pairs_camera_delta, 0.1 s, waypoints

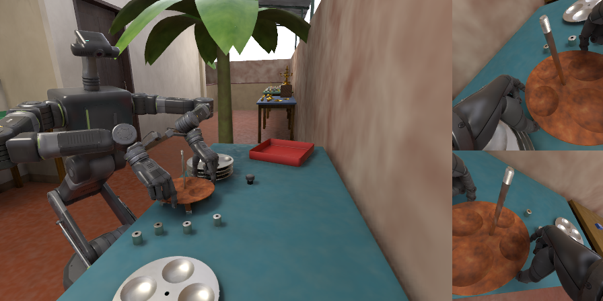R -191 152 740, 8 92 38, 82 15 -55, 50, tips 13 2 124, 13 92 125, 6 43 74, -10 41 66, -21 40 59. L -81 106 882, -3 97 22, -79 -16 59, 52, tips 12 0 124, 14 -91 125, 6 -44 75, -10 -40 66, -21 -39 59. Base. Camera 407, -3 -95 -30

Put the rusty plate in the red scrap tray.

R: position x=-1 y=-29 z=-9 rotation rx=+0.1 ry=-0.3 rz=-0.3 grip=-2 thumb thumb_x=+2 thumb_y=+1 thumb_z=+0 index index_x=+2 index_y=-2 index_z=+0 middle middle_x=+0 middle_y=+0 middle_z=+0 ring ring_x=+0 ring_y=+0 ring_z=-1 little little_x=+0 little_y=-1 little_z=-1 | L: position x=-1 y=-29 z=-9 rotation rx=-0.3 ry=+0.7 rz=+0.3 grip=-1 thumb thumb_x=+3 thumb_y=-1 thumb_z=+0 index index_x=+1 index_y=+2 index_z=+0 middle middle_x=+0 middle_y=+0 middle_z=-1 little little_x=+0 little_y=+1 little_z=-1 | base forward=+0 left=+0 turn_left=+0.0
